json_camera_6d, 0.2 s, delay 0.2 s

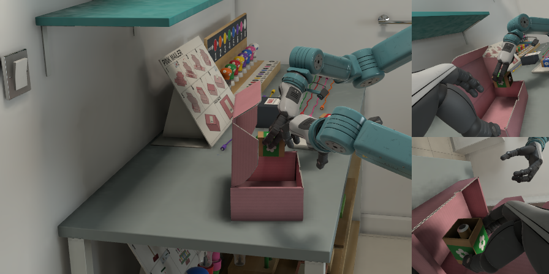R 158 4 1681, -51 80 30, -7 31 -95, 44, tips 15 17 124, 21 76 126, 4 76 125. L 213 31 1438, 10 58 81, 61 60 -51, 63, tips 15 -8 124, 21 -86 126, 4 -86 125. Base. Camera 653, -3 -95 -30
{"right": {"position": [0.158, 0.004, 1.681], "rotation": [0.855, 0.509, 0.101, -0.073, 0.311, -0.947], "gripper": 0.044, "thumb": [0.015, 0.017, 0.124], "index": [0.021, 0.076, 0.126], "middle": [0.004, 0.076, 0.125]}, "left": {"position": [0.213, 0.031, 1.438], "rotation": [0.783, -0.545, 0.298, 0.614, 0.602, -0.511], "gripper": 0.063, "thumb": [0.015, -0.008, 0.124], "index": [0.021, -0.086, 0.126], "middle": [0.004, -0.086, 0.125]}, "base": [0.000, 0.000, 0.000]}

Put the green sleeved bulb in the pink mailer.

{"right": {"position": [0.129, 0.036, 1.592], "rotation": [0.853, 0.512, 0.106, -0.065, 0.304, -0.950], "gripper": 0.029, "thumb": [0.016, 0.027, 0.123], "index": [0.021, 0.069, 0.125], "middle": [0.004, 0.071, 0.124]}, "left": {"position": [0.213, 0.031, 1.438], "rotation": [0.783, -0.546, 0.298, 0.614, 0.603, -0.510], "gripper": 0.063, "thumb": [0.015, -0.008, 0.124], "index": [0.021, -0.086, 0.126], "middle": [0.004, -0.087, 0.125]}, "base": [0.000, 0.000, 0.000]}
